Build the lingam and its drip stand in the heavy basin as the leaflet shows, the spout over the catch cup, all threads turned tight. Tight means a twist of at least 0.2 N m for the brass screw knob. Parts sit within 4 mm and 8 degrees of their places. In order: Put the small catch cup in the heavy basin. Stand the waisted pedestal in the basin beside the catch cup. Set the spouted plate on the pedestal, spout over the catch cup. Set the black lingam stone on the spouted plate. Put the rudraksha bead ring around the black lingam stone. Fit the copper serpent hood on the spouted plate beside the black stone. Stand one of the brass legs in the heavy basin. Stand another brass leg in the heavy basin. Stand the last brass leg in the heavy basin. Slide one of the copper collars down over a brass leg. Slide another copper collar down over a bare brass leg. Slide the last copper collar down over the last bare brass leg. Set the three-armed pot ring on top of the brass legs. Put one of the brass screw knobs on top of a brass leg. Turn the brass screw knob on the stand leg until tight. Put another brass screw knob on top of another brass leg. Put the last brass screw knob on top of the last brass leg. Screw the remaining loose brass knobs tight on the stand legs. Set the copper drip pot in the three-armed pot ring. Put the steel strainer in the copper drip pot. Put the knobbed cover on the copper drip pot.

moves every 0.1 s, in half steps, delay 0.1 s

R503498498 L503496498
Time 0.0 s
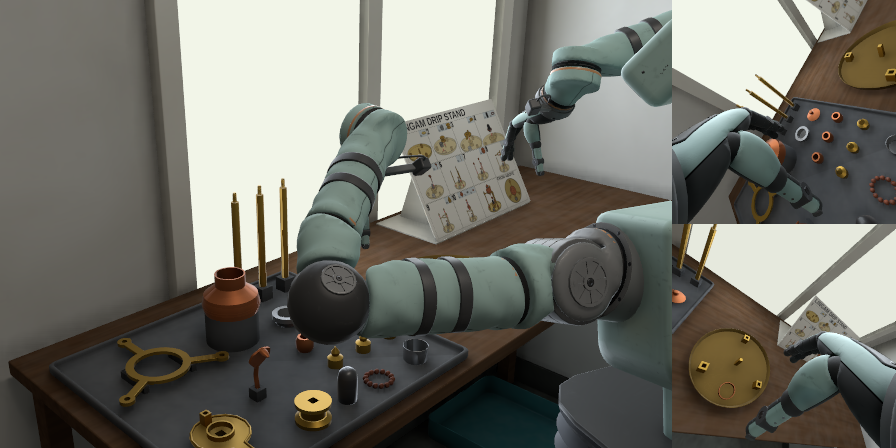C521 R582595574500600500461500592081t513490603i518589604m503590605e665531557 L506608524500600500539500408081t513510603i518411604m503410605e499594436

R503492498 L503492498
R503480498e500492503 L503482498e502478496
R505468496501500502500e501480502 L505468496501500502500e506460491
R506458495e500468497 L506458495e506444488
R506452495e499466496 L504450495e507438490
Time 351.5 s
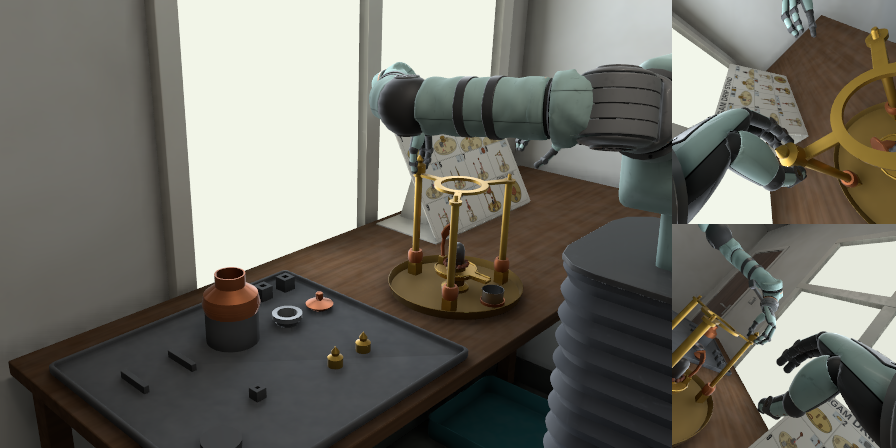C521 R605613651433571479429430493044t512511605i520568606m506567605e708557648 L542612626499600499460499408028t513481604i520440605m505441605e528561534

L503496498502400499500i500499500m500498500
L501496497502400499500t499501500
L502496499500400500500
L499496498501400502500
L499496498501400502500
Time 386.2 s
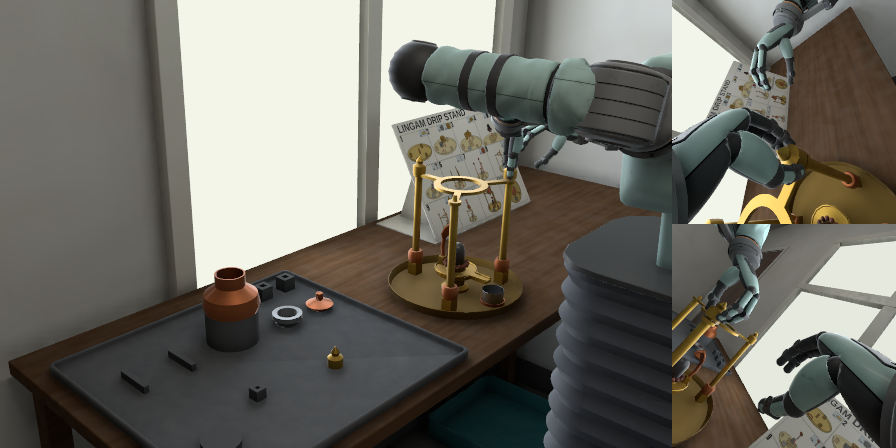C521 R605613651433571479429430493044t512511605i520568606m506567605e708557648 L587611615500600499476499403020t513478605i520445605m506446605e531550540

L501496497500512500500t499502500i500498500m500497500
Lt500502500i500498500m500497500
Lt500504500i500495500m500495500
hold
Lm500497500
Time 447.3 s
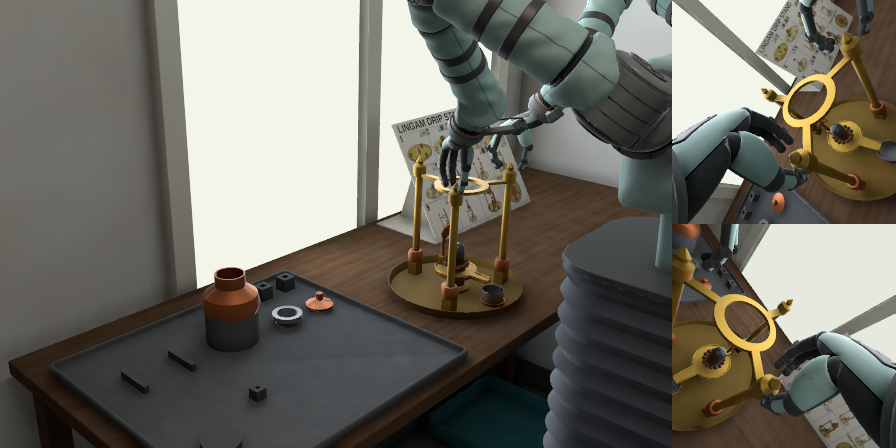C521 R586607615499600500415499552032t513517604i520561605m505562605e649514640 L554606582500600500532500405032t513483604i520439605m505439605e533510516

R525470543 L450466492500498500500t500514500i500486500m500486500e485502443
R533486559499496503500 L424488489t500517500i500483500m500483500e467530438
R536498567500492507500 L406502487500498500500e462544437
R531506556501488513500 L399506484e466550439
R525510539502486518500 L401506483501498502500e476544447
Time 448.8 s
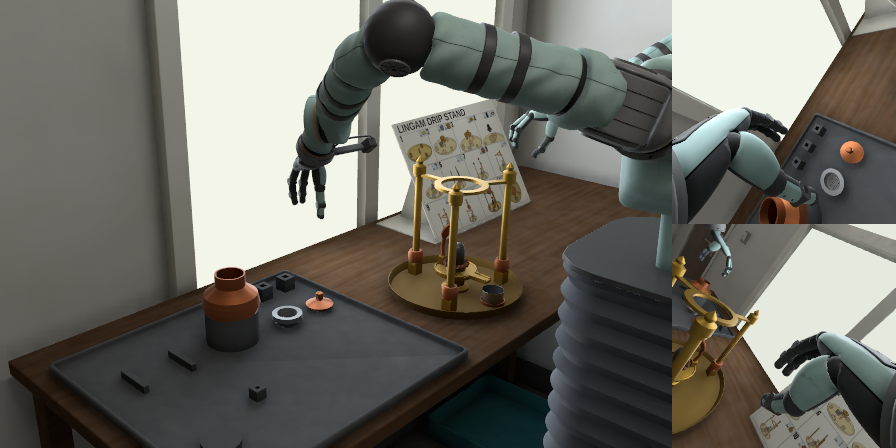C521 R601608643456589493411457516033t513517604i520561605m505562605e704542648 L486614567501600500550500414072t513503604i520418605m505418605e520531489

R507506507501486516500 L454526480501488502500e493522512
R506510510501486516500 L447530477498486501500
R512510519502486518500e542644459 L437538472498484501500
R515512524501486521500 L431544470501484502500
R514512522500486522500 L434538471501484502500
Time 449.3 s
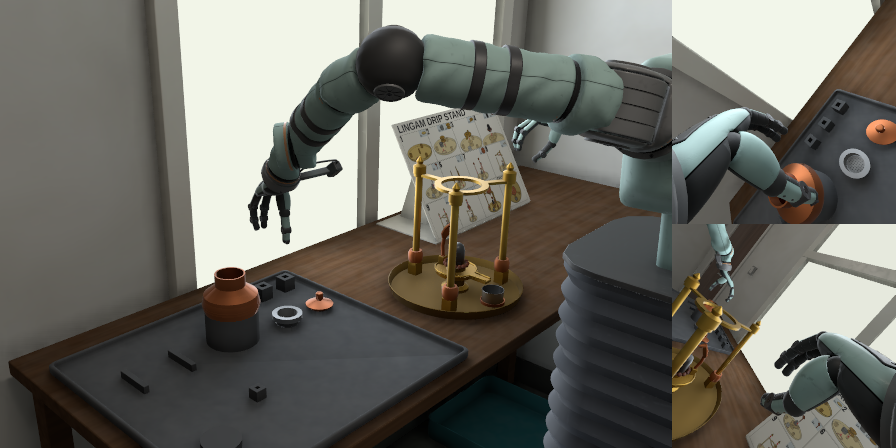C521 R603610646445582487417444503033t513517604i520561605m505562605e716570642 L471624561501600499561499421072t513503604i520418605m505418605e518540491

R509508513501486521500 L442532476501486502500
R506506510501490516500 L452528481501488502500
R504504507500492512500 L464522485499490503500
R504502502500494507500 L476514489499494503500
R504500502500498504500 L488506493501496502500
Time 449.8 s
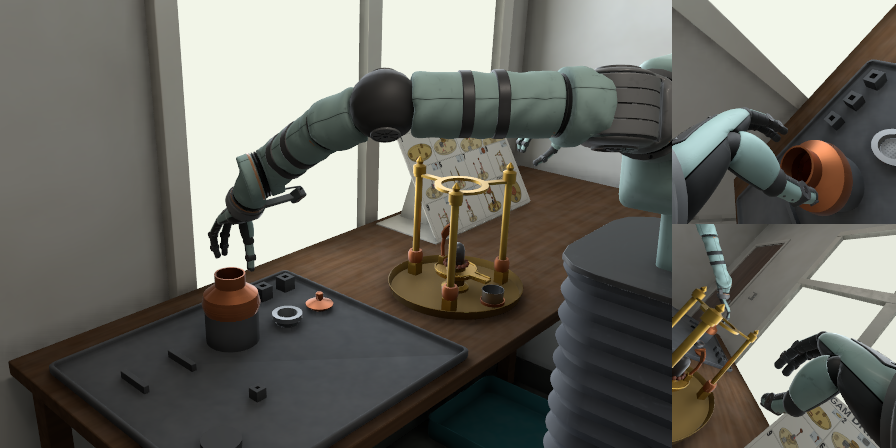C521 R605613651434573480427432494033t513517604i520561605m505562605e717591634 L456633555500600500571500429072t513503604i520418605m505418605e517552493

hold
L501498497
hold
hold
L502506499
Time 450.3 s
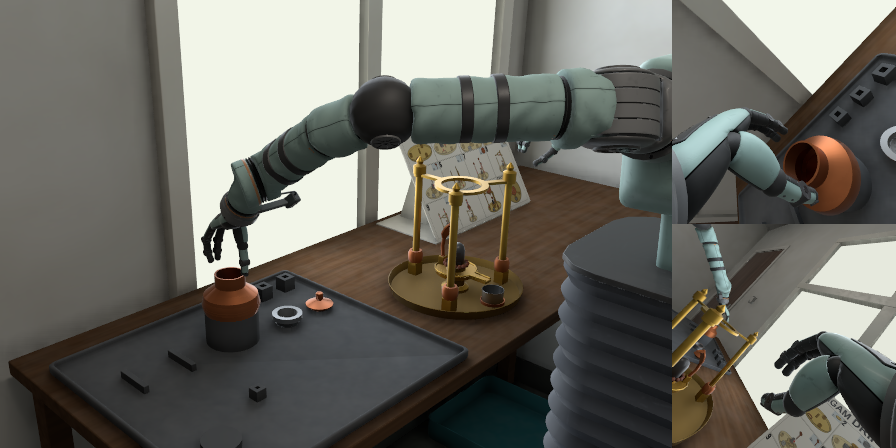C521 R606613651433571480428431493033t513517604i520561605m505562605e716592633 L454635554500600500572500430072t513503604i520418605m505418605e517554494

L502514499
L502520499
L502522499t500497500i500503500m500503500
L503518498t500495500i500505500m500505500
L503512498t500495500i500505500m500505500
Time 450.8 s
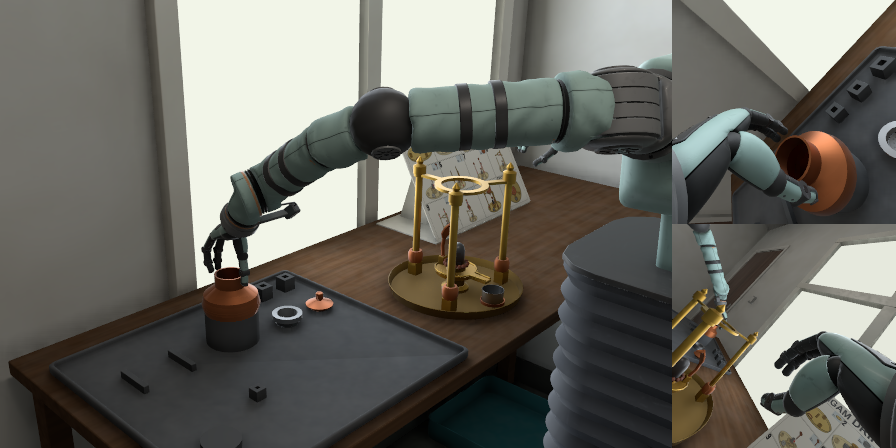C521 R605613651433571480428431493033t513517604i520561605m505562605e716592633 L454640554500600500572500431069t513501604i520420605m505420605e517558495

L502506499t500495500i500505500m500505500
Lt500495500i500505500m500505500
Lt500495500i500505500m500505500
Lt500495500i500505500m500505500
Lt499500500i500505500m500505500
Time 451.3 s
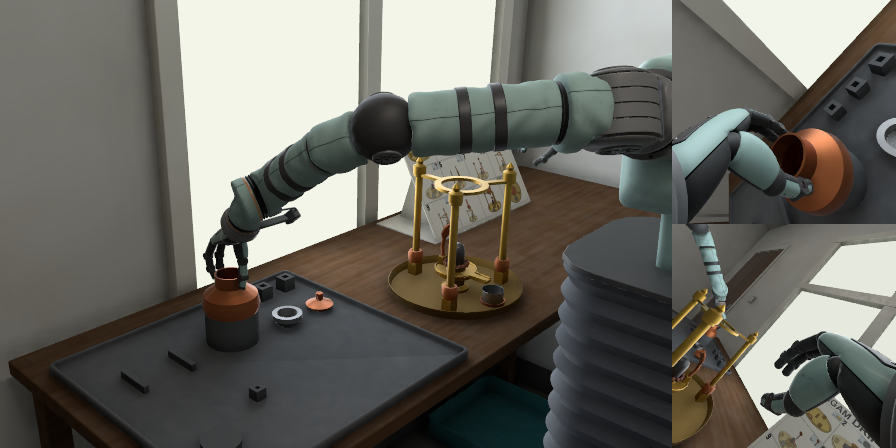C521 R605613651433571480428431493033t513517604i520561605m505562605e716592633 L454642554500600500572500430054t513494604i520428605m505428605e517560495

Lt500501500i500505500m500505500
Li500505500m500505500
Lt500495500i500501500m500501500
Lt500486499i499503499m500503499
Lt501478498i499506499m500506498
Lt501479498i499508499m500508498
Lt501479497i499511499m500511498
Lt501480497
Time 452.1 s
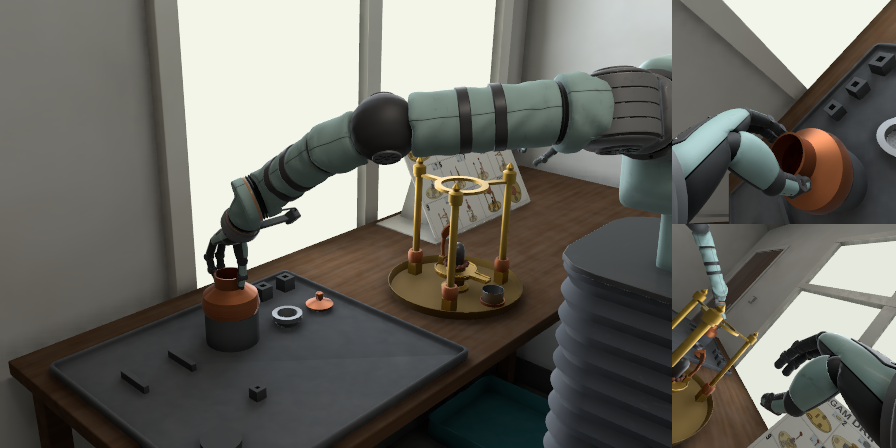C521 R605613651433571480428431493033t513517604i520561605m505562605e716592633 L454642554500600500572500431047t513491605i520432605m505432605e517560495

hold
Li499511499
L502494499
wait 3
L504482500
L504468500
L503452498
L503442498e498460494
